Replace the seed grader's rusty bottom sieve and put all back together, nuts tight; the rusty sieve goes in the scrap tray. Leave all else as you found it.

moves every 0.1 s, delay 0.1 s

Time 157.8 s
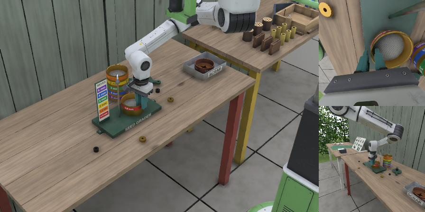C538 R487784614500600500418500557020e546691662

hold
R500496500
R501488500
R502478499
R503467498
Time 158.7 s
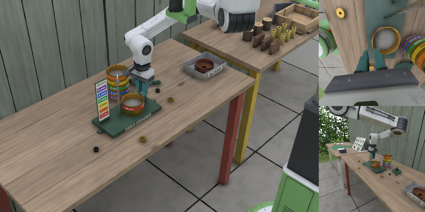C538 R488763614500600500419500558020e547680666

R488474522500511500500e507488505
R482482530500514500500e506494503
R477489536500516500500
R474495541500517500500
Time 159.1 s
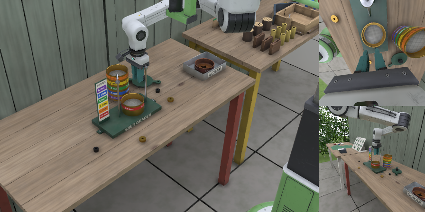C538 R482753625500600500431500572020e550674668

R472499542500517500500
R472503543500517500500
R472506543500517500500
R473508542500516500500
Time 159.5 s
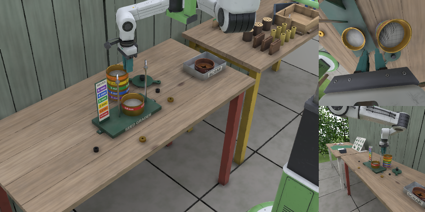C538 R470753643500600499452501588020e547674668

R475508540501514501500
R478508536501512501500
R481508530501511500500
R485508523501510500500
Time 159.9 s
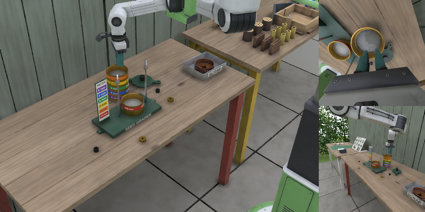C538 R460757660500600499471501596020e540676665

R489506516500507501500
R494504509500505501500
R498503505501504500500
R499502502
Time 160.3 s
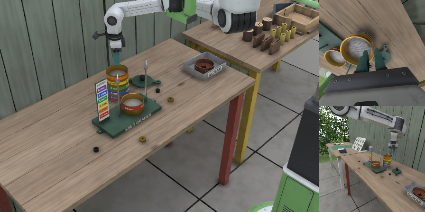C538 R455759666500600499481501598020e535678662

R499500501
hold
hold
hold
R500504500
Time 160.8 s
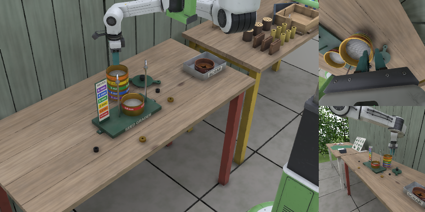C538 R455759667500600500482500598020e534678662

R501508500
R501511499
R500512499
R500511500
